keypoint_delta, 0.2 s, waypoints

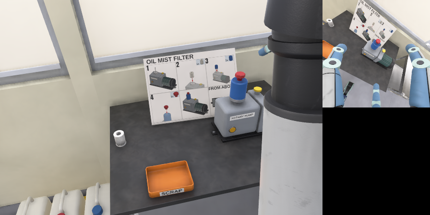R 306 224 547, -22 66 72, 96 1 28, 142, tips 0 -82 147, 71 41 147, -71 41 147. Base. Camera 1408, -5 57 82, 100 8 0

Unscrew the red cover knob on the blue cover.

R500500500
